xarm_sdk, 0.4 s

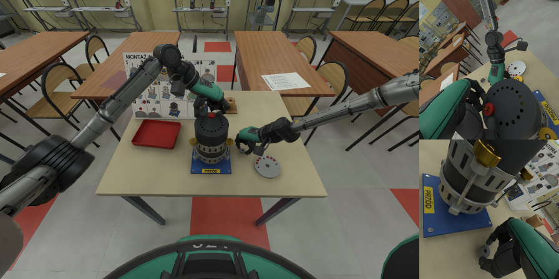R 470 -142 842, 1 0 -100, 72 70 1, 15, tips 16 26 124, 15 67 125, 6 45 63, -10 43 56, -22 42 51. L 482 -6 1017, 0 -1 -100, -16 99 -1, 20, tips 17 -22 106, 17 -72 108, 6 -43 75, -10 -40 66, -21 -39 60. Base. Head 0 48. Camera 103 0 1366, 63 0 -78, 0 -100 0
right.set_servo_cartesian([470.5, -142.0, 842.4, 179.4, 0.5, 134.3])
right.set_gripper_position(130)
right.move_thumb(15.8, 26.3, 124.4)
right.move_index(15.2, 67.4, 125.5)
right.move_middle(6.5, 44.8, 63.5)
right.move_ring(-9.9, 43.1, 56.4)
right.move_little(-21.9, 42.1, 50.8)
left.set_servo_cartesian([482.2, -6.4, 1017.4, -179.6, 0.0, -170.8])
left.set_gripper_position(178)
left.move_thumb(16.8, -22.4, 106.3)
left.move_index(16.8, -71.7, 107.7)
left.move_middle(6.2, -43.4, 74.5)
left.move_ring(-9.8, -40.2, 65.8)
left.move_little(-21.4, -39.4, 59.7)
base.move(0.0, 0.0, 0.0)
head.move(-0.1, 47.9)

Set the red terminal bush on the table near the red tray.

right.set_servo_cartesian([470.0, -142.1, 862.1, 179.4, 0.5, 134.3])
right.set_gripper_position(208)
right.move_thumb(14.8, 20.7, 124.4)
right.move_index(15.2, 72.6, 125.4)
right.move_middle(6.5, 45.1, 71.3)
right.move_ring(-9.8, 41.6, 63.3)
right.move_little(-22.1, 39.6, 57.1)
left.set_servo_cartesian([482.6, -6.2, 1015.5, -179.8, -0.1, -170.8])
left.move_thumb(16.8, -22.2, 105.9)
left.move_index(16.9, -71.8, 107.1)
left.move_middle(6.2, -43.4, 74.6)
left.move_ring(-9.9, -40.4, 65.3)
left.move_little(-21.3, -39.4, 59.7)
base.move(0.0, -0.2, 0.0)
